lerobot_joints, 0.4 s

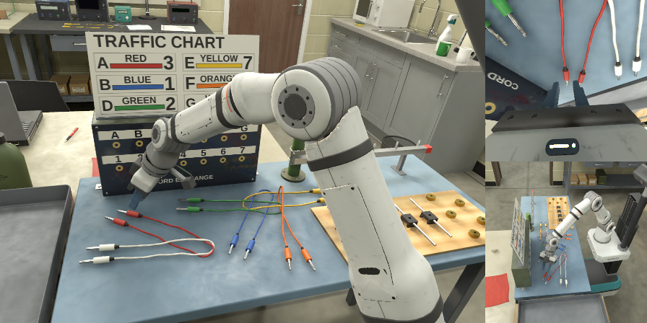R joints -27 31 95 23 33 -45, 612 337 917, 25 37 -90, -82 57 0, 27. Torso joints 407. Base. Camera -108 362 1464, 79 -33 -52, -34 -94 8
{"j1.pos": -27.3, "j2.pos": 30.6, "j3.pos": 95.2, "j4.pos": 22.8, "j5.pos": 32.6, "j6.pos": -45.2, "grip.pos": 24, "t1.pos": 407.1, "forward.pos": 0.0, "left.pos": 0.0, "turn_left.pos": 0.0}

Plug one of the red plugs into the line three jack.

{"j1.pos": -27.2, "j2.pos": 33.8, "j3.pos": 96.1, "j4.pos": 29.3, "j5.pos": 28.3, "j6.pos": -53.2, "grip.pos": 24, "t1.pos": 407.1, "forward.pos": -0.2, "left.pos": 0.0, "turn_left.pos": 0.0}
